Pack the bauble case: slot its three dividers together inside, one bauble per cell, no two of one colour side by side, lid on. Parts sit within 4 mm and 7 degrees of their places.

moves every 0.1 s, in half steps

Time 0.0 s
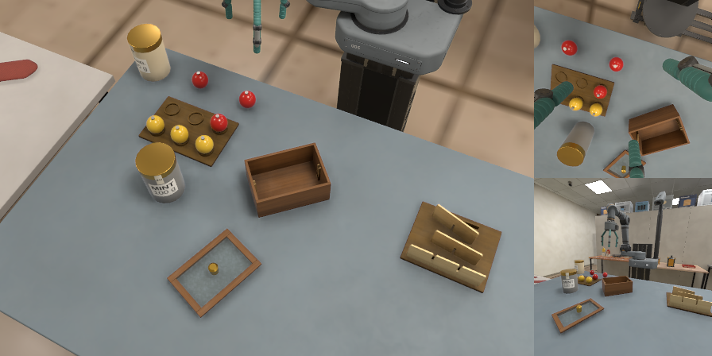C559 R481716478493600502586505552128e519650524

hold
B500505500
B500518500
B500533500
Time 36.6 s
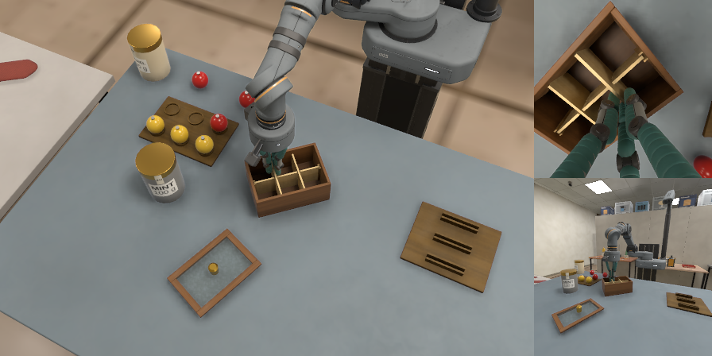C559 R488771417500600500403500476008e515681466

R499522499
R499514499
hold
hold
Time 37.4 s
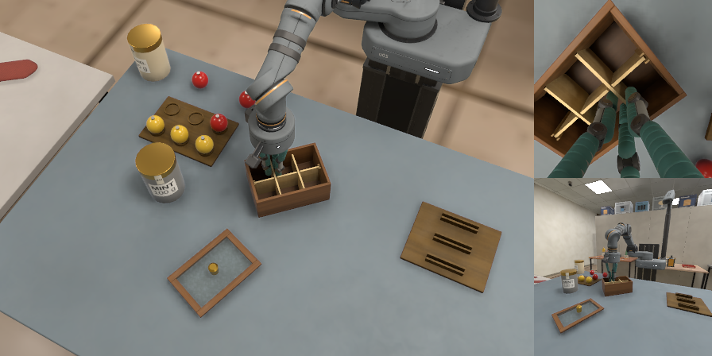C559 R488773417499600500403499476016e514682466

hold
R499496499
R497480500
R499460501
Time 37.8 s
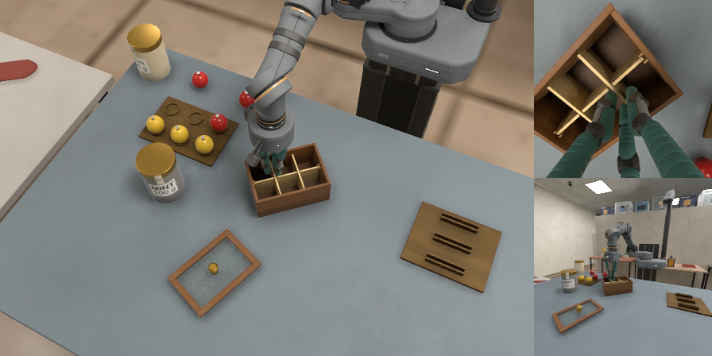C559 R487770417499600500403499476016e514681466

R501440501
R501426501e506476508
R500420500500500500500
R500416500
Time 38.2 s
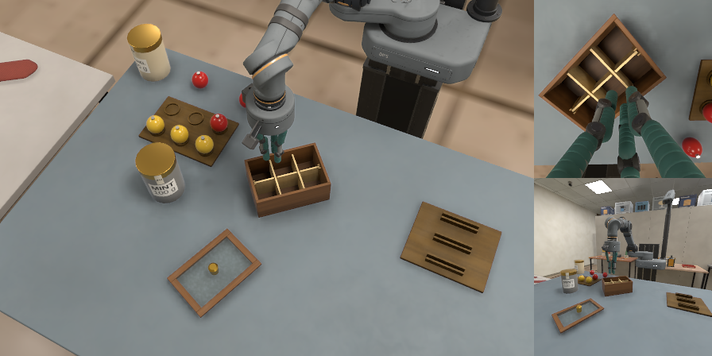C559 R487753417499600499403499476016e516675468

R500424500
R501434499
R501450499
R500466500
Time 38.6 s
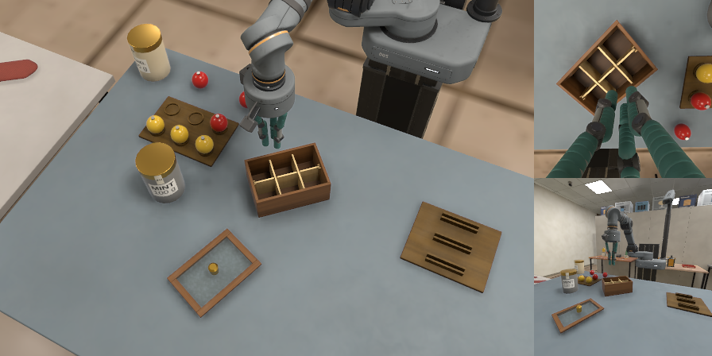C559 R488740417499600499403499476016e517670468

R499482501
hold
hold
hold
B500496500
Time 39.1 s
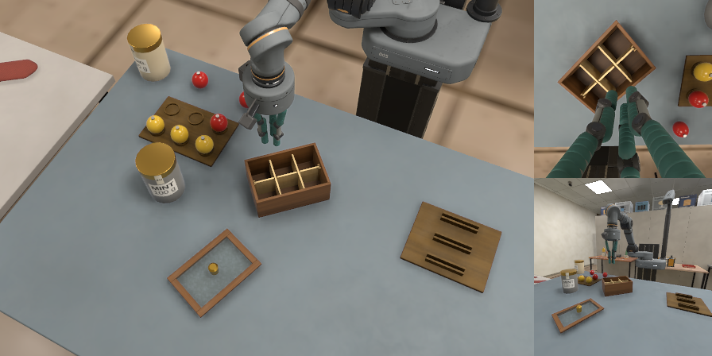C559 R488738417499600500403499476016e517669468

B500485500
B500470501
B500457501
B500448501
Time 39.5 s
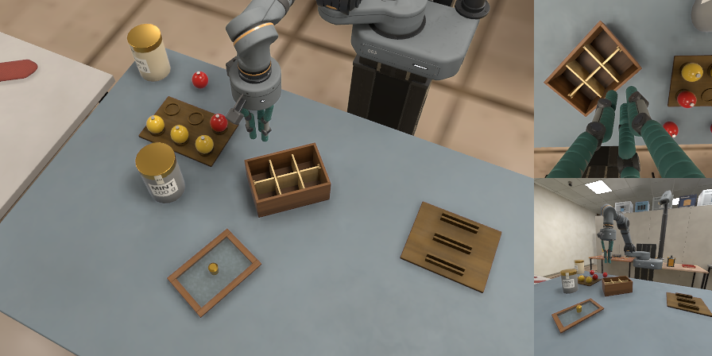C559 R478738421499600500403499476016e507669473

B500445501
R501500499 B499448501
B499455501
B500467500
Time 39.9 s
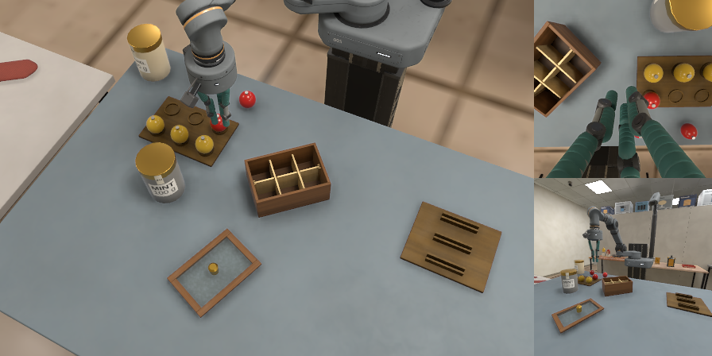C559 R457738432499600500403499475016e486669483

B500481500
hold
hold
hold
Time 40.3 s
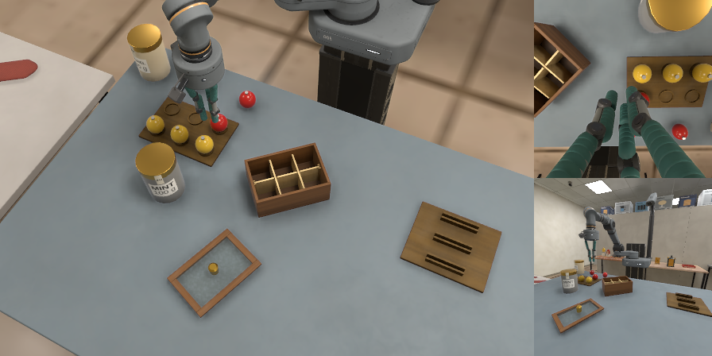C559 R453738434499600500403499475016e482669485

hold
hold
hold
hold
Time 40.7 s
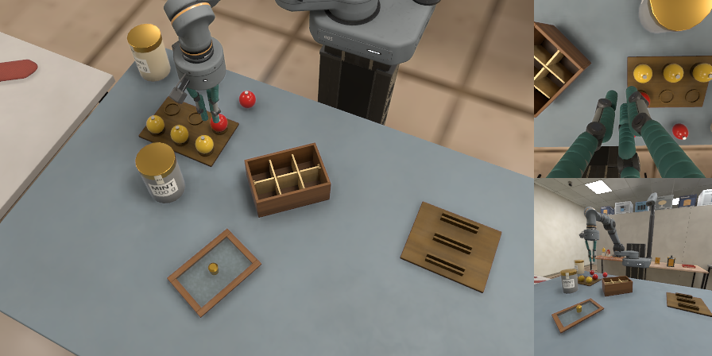C559 R453738434499600500403499475016e482669485

hold
R489514509500494500509
R473532518500486500500
R462548527500480500500
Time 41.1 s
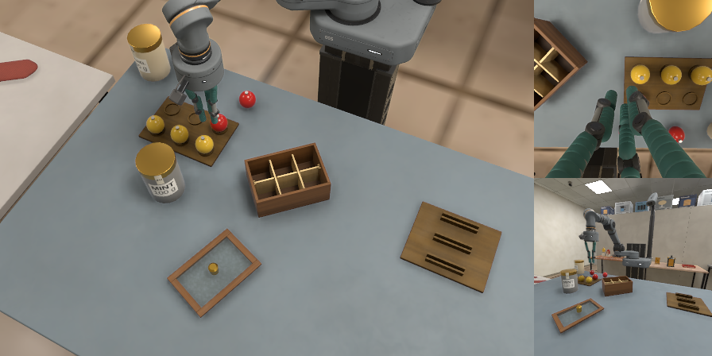C559 R450742436499600500404499471020e481670487

R459562530500476500500
R469566523499476499500
R479564516500480500500
R486552509500486500500
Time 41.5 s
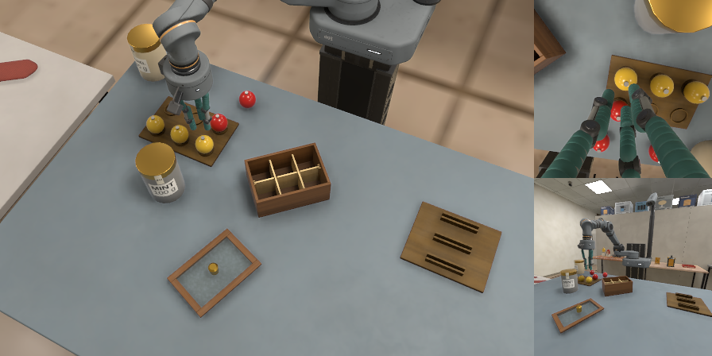C559 R443756441500600500411500455025e476674489

R493536504
R497520503500498500500
hold
hold
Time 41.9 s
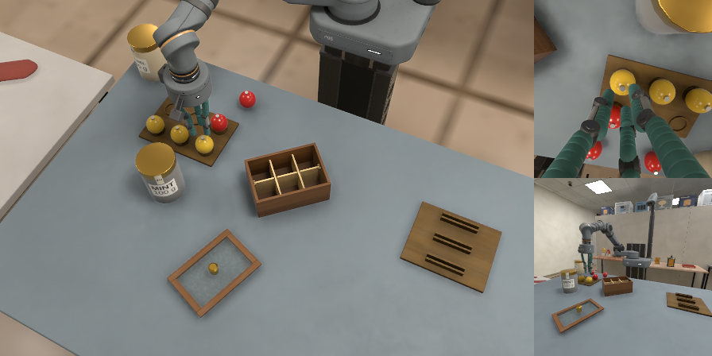C559 R442761442500600500413500451025e475676489

hold
R500518500500500500496
R501536499
R500536497
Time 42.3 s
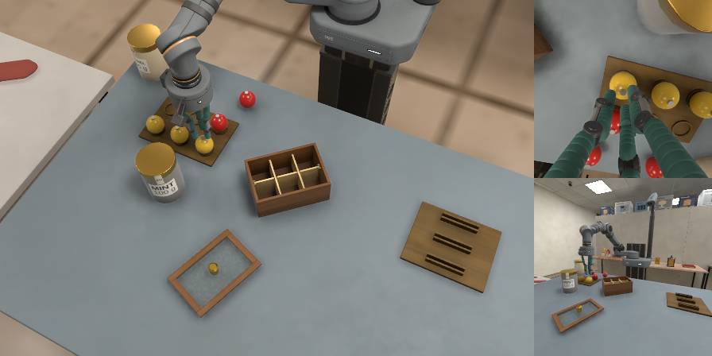C559 R443766442500600500413500451021e475678489

R499528499
R500518500
R501510501
hold
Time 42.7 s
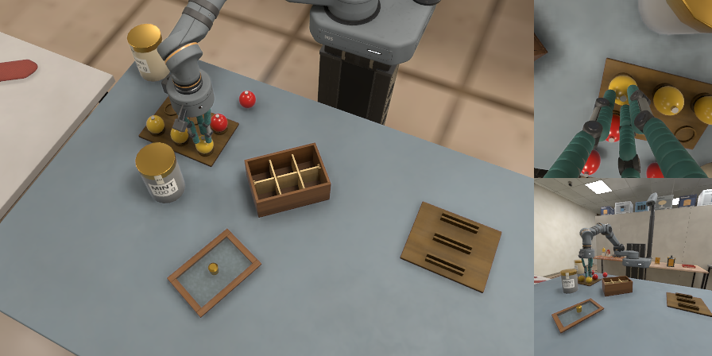C559 R442770442500600500413500451021e474679488

hold
hold
R500500500500500500487
hold
hold
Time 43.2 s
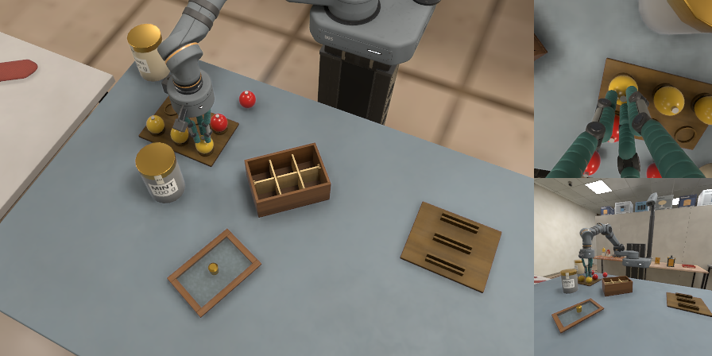C559 R442770442500600500413500451012e474679488

hold
hold
hold
R500500500500500500497
hold
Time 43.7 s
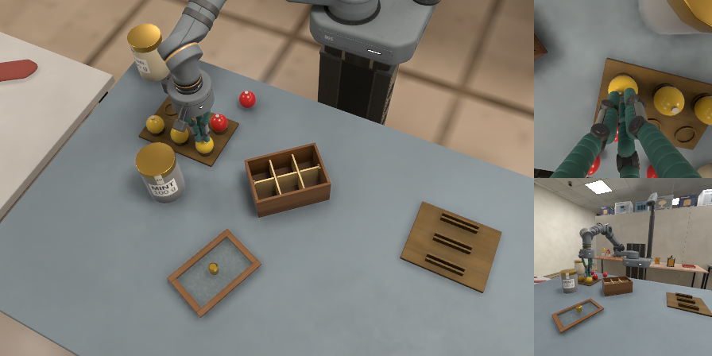C559 R442770442500600500413500451009e474679488

hold
hold
hold
R501480499
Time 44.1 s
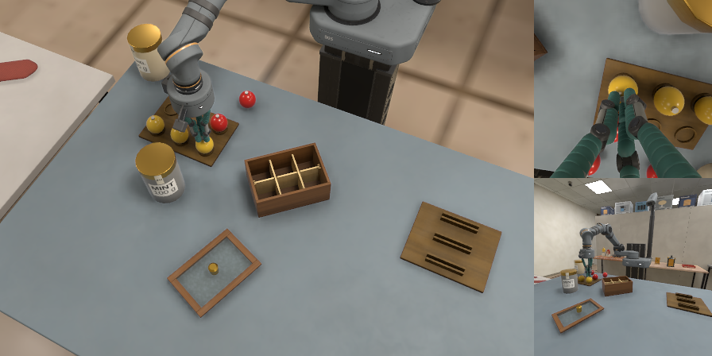C559 R443769442500600500413500451008e474679488

R510460496e508488503
R530450487500492500500e521482504
R549448479500484500500
R565450471500478500500
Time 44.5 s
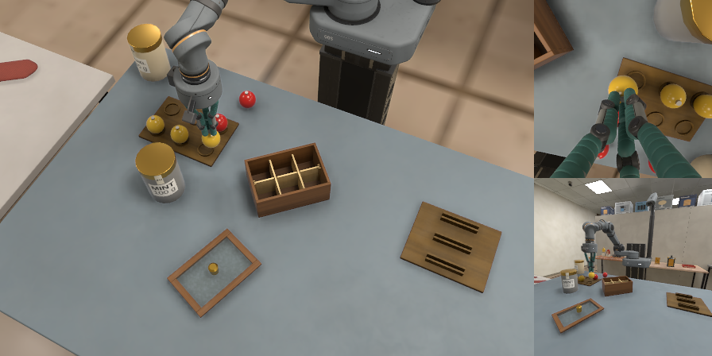C559 R450758438500600499417499445008e478675489

R575458467500476500500
R578464464500476500500
R579466466501478499500
R579472466501478499500
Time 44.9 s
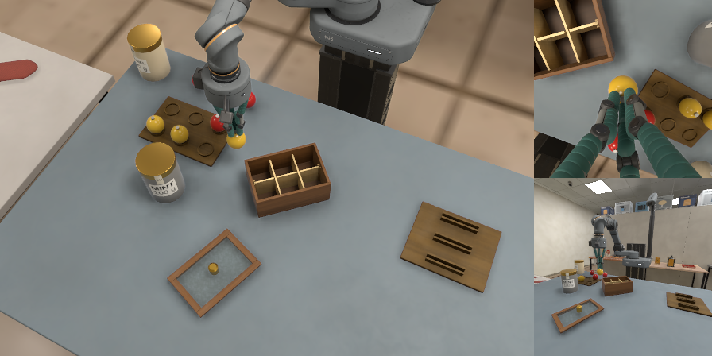C559 R467750430500600499428500431008e487670486

R580476464500476500500
R583482464500476500500
R582486466501476499500
R575496467501478499500
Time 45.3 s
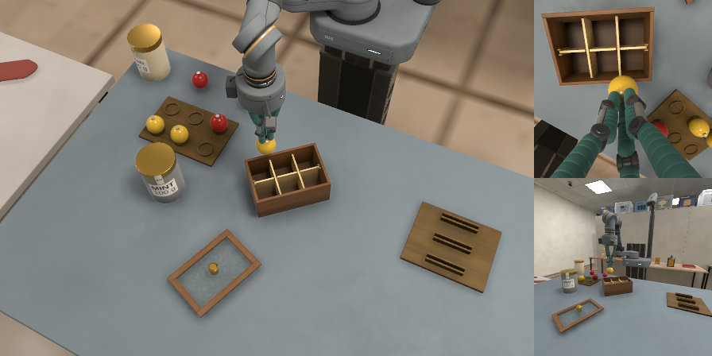C559 R485746422500600500442500418008e496668481

R564508470500482500500e528512477
R542518480500490500500
R521522493499496499500
R507516496499498499500
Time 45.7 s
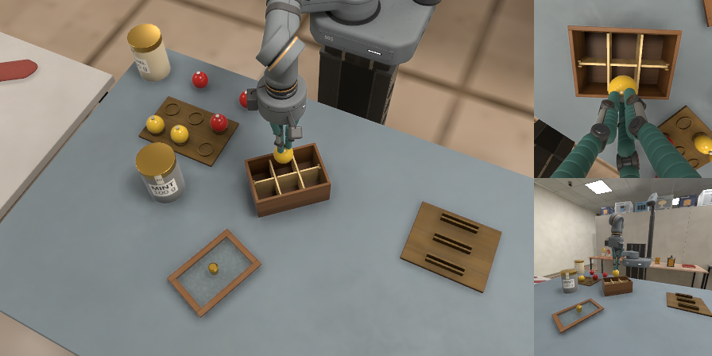C559 R494750419500600500448500414008e501670477

hold
hold
hold
R499514501
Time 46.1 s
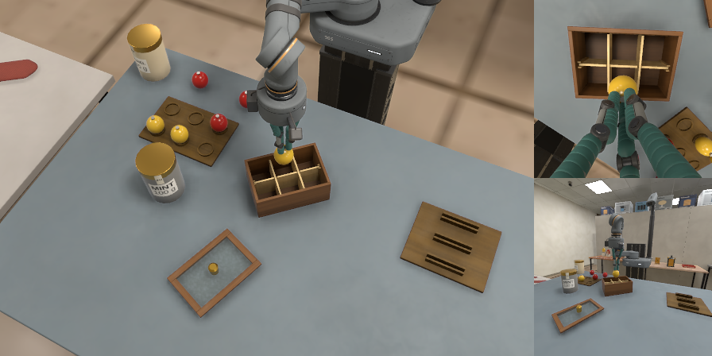C559 R494751418500600500448500414008e501671476

R499532501
R500548500
R500556500
R500556500
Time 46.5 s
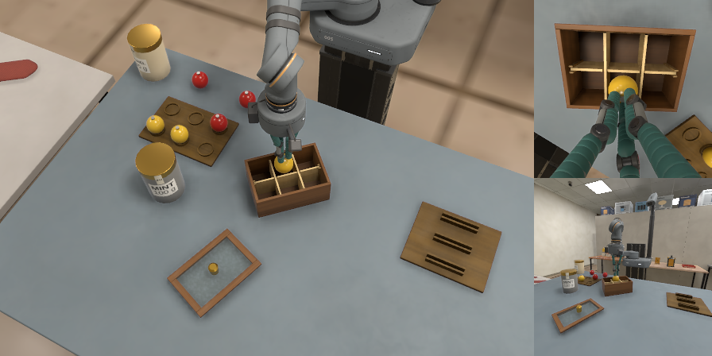C559 R493762418500600500448500414008e500674475

R500552500
R500540500
R500526500
R500516500
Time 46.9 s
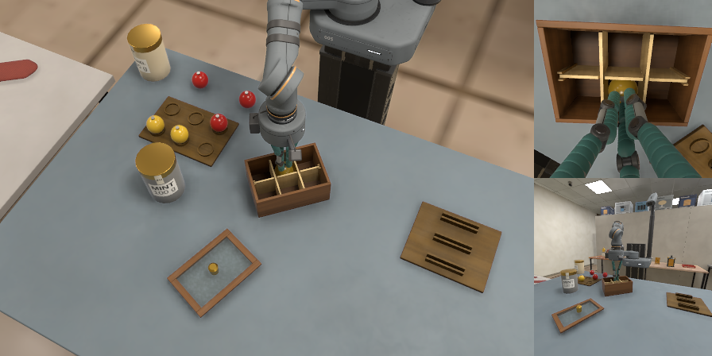C559 R493770418500600500448500414008e500678474

R500508500
R501504501
hold
hold
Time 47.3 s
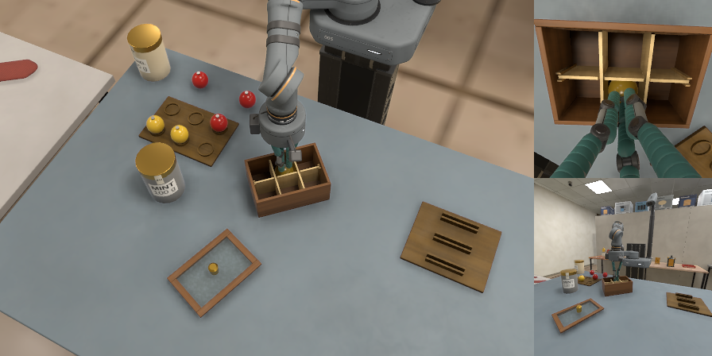C559 R494770419500600500448500414008e500678474

R500502500500500500505
hold
hold
hold
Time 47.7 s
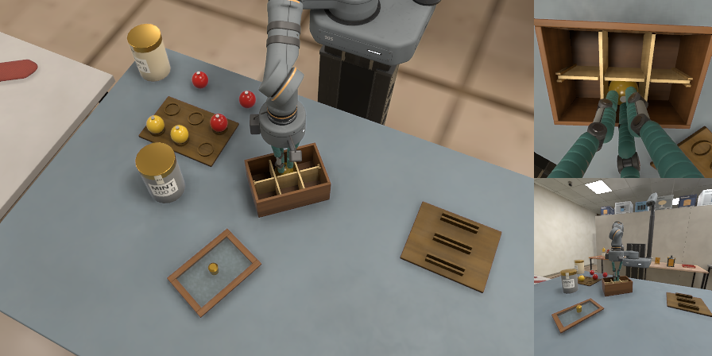C559 R494771419500600500448500414014e500678474

R499486499
R500464500
R497440503
R490422510500498500500
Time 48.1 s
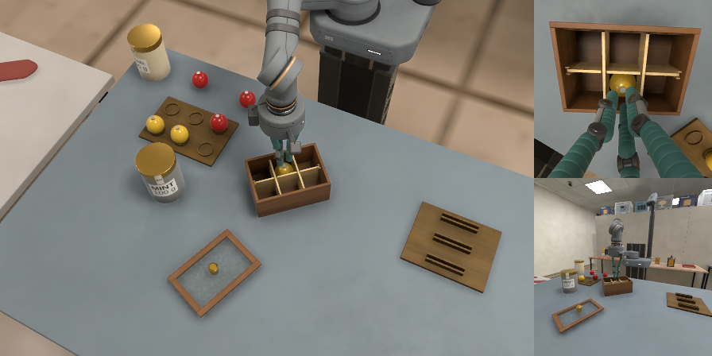C559 R493761419500600499448499414014e500674476

R472422526500492500511
R449440548503482500500
R430460565503476500500
R423480572501474499500e468484561
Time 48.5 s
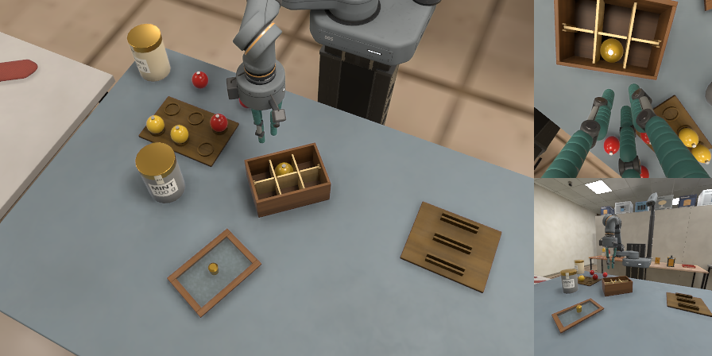C559 R481749430500600499461499408025e496667485

R421494574500472500500e468492558
R421504574500472500500
R424514571501474501500
R423524570501474501500
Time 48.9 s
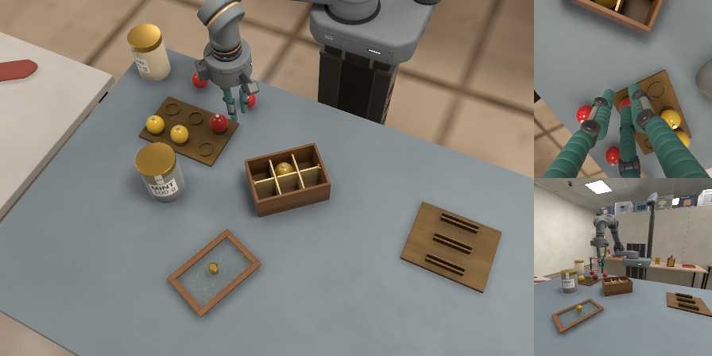C559 R464751447500600499481499402024e489665498

R431530564501474499500
R441534557501476499500
R456538541501482501500
R475538523500490503500
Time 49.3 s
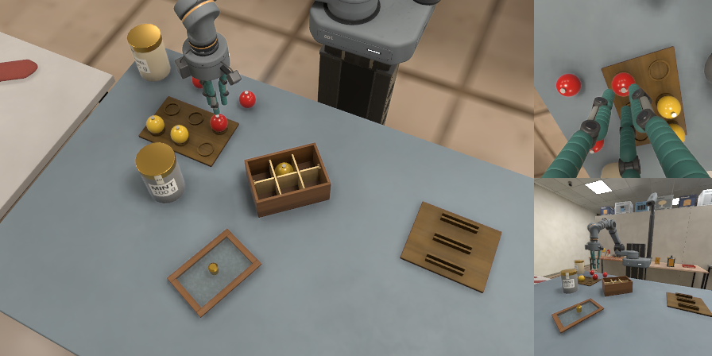C559 R452759458500600500497500400025e483666504

R487528510
hold
R500502500500500500500
hold
hold
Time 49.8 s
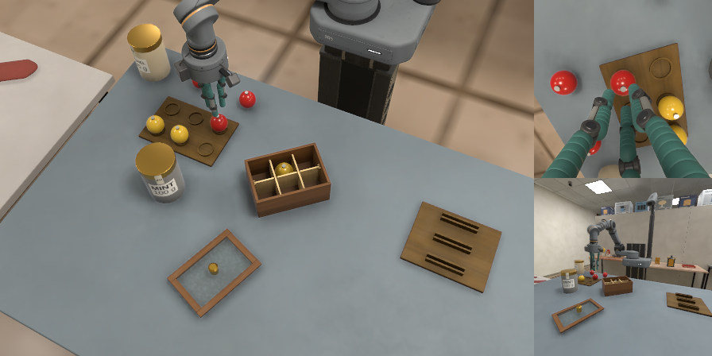C559 R451761459500600500498500400025e482667505

R500518500500500500497
R500534500
R500536500
R500528500
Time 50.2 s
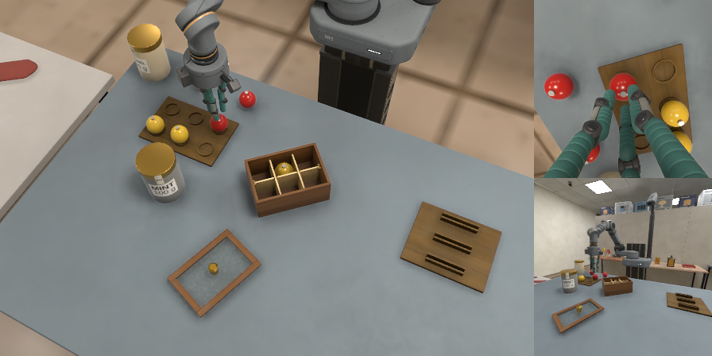C559 R451767459500600500498500400021e481669503

R500518500
R500512500
hold
hold
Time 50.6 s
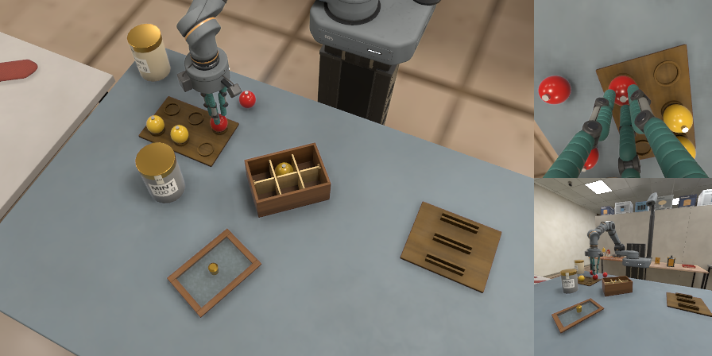C559 R451770459500600500498500400021e481670502

hold
R500500500500500500486
hold
R500500500
hold
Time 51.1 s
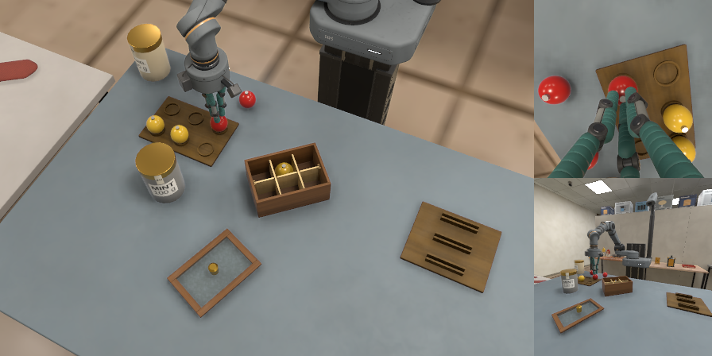C559 R451770459500600500498500400009e481670503

hold
hold
R500500500500500500497
hold
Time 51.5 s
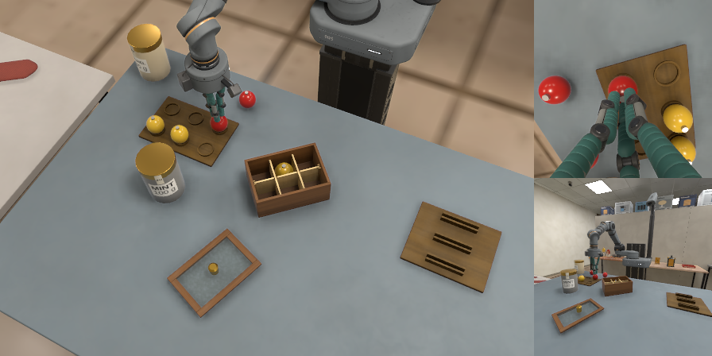C559 R451770459500600500498500400009e481670503

hold
hold
hold
R500476500
R503452497
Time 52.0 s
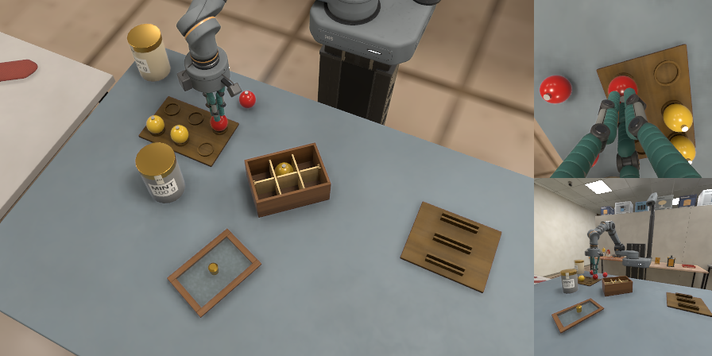C559 R451768459500600500498500400008e481669503

R514438480500492500500e513484499
R528434457500484500500e517488483
R542440435501478499500e518494465
R551452421503472500500
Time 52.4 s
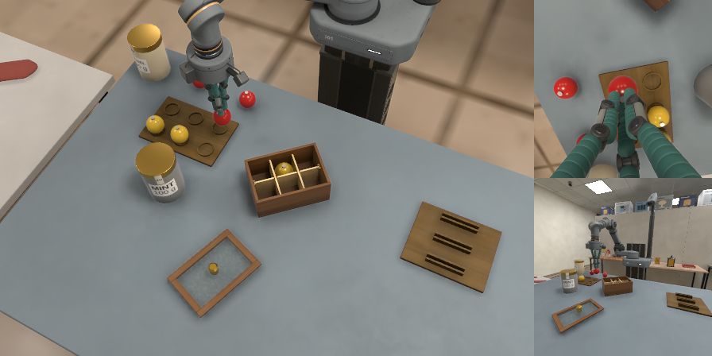C559 R457754450500600499509499400008e485666500

R556462415501470501500
R559468412500470500500
R559476412500470500500
R556486412500470500500
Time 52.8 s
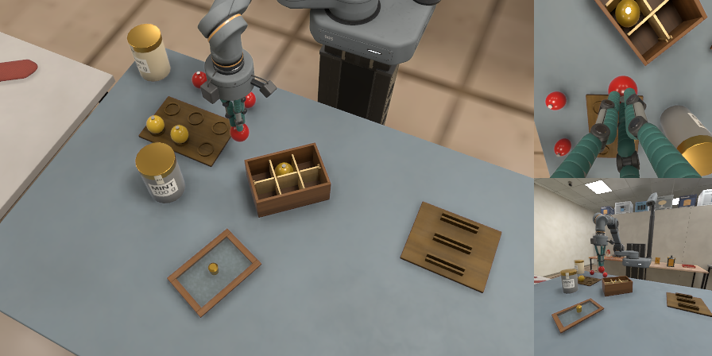C559 R469746431500600500531500405008e490667486

R552498419500472500500
R545508432500478500500
R530520456500486500500
R515526476497492500500
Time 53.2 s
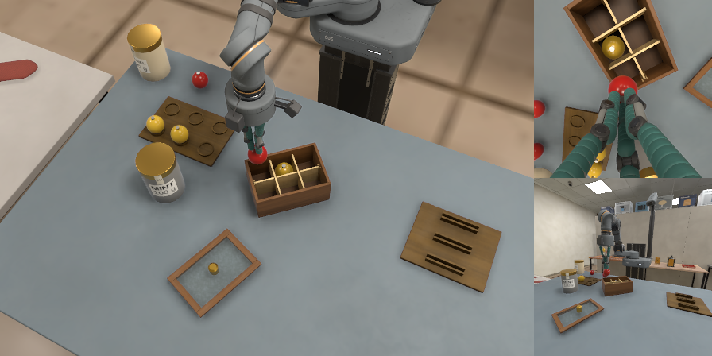C559 R479748416500600501547501412008e494671472

R506518491
hold
R500500500500500500500
hold
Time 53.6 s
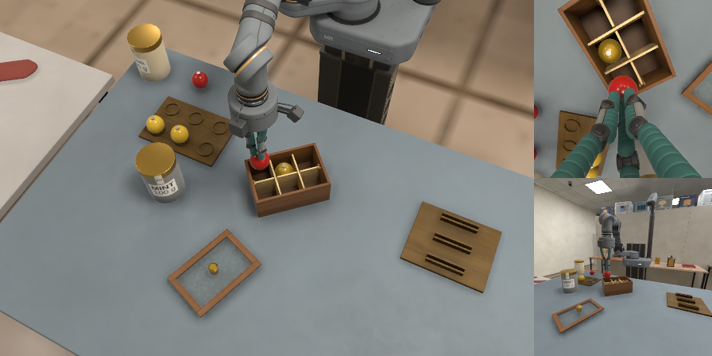C559 R479750415500600500548500412008e494672472

hold
R500516500
R500532500
R500548500e496524499
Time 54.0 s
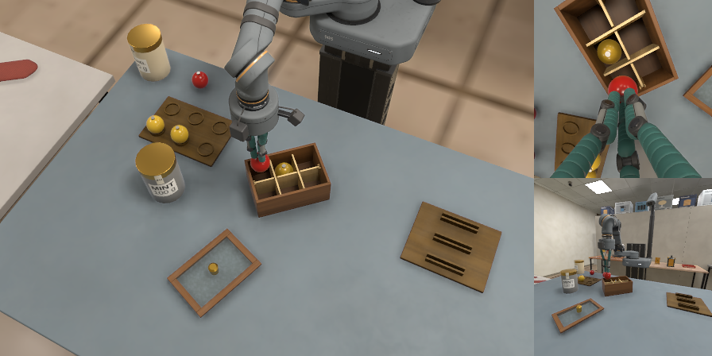C559 R480754415500600500548500412008e494673471

R499556499
R500556500
R501550501
R500538500
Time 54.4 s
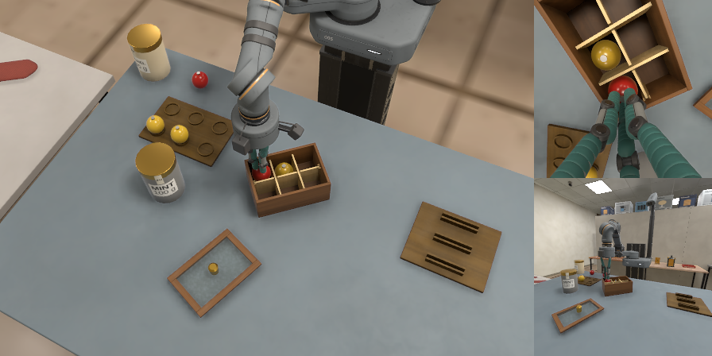C559 R480766415500600501548500412008e493679470

R499528501
R500518500
R500508500
R500502500
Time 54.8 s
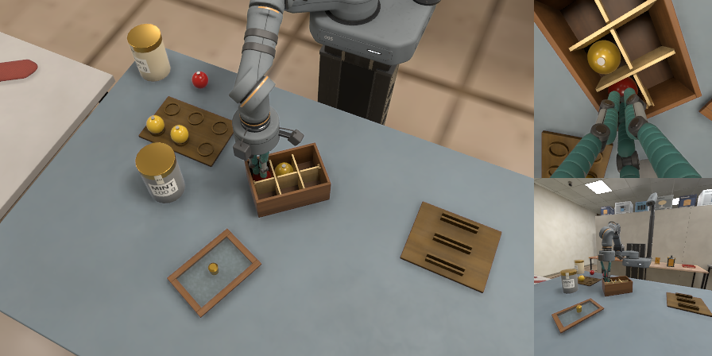C559 R479770415500600500548500412008e493680470

hold
hold
R500500500500500500505
hold
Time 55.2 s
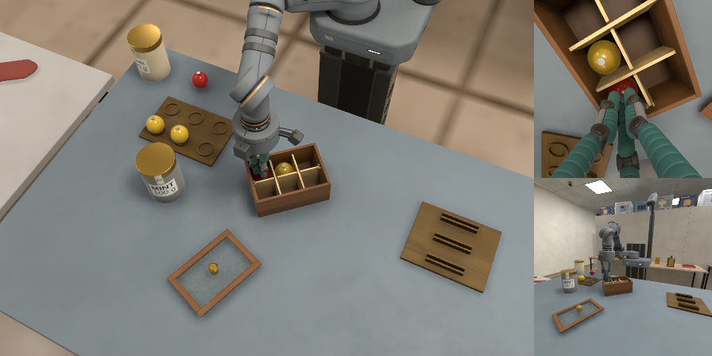C559 R479770415500600500548500412011e493680470

hold
hold
R499488499
R499466499
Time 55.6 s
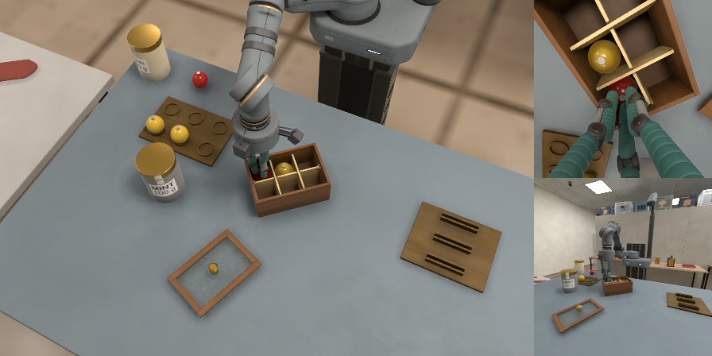C559 R479768415500600500548500412013e493680470

R499442507500498500500
R497424520500496500500
R496426538500488500511
R493442558500474500500
